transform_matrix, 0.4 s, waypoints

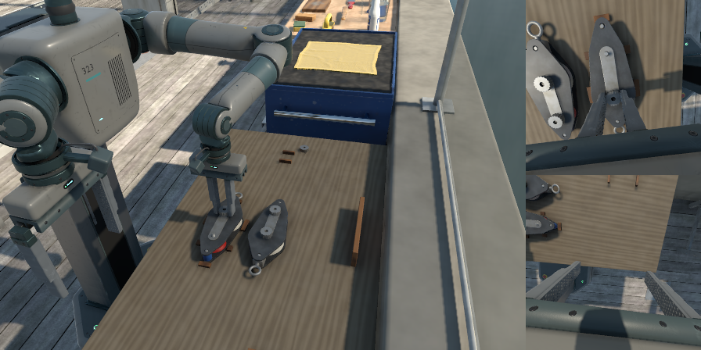R 409 -470 263, 0 0 -100, 0 -100 0, 128. L 465 -97 52, 0 0 -100, -100 -4 0, 28. Base. Camera 834 -784 739, -28 75 -60, 95 32 -4
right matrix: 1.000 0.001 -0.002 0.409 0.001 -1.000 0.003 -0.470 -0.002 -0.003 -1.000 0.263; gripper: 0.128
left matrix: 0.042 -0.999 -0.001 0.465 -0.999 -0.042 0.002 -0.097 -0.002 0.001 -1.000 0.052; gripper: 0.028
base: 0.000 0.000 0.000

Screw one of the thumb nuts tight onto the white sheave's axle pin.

right matrix: 1.000 0.001 -0.001 0.410 0.001 -1.000 0.002 -0.470 -0.001 -0.002 -1.000 0.262
left matrix: 0.141 -0.990 -0.002 0.465 -0.990 -0.141 0.003 -0.098 -0.004 0.002 -1.000 0.050; gripper: 0.038
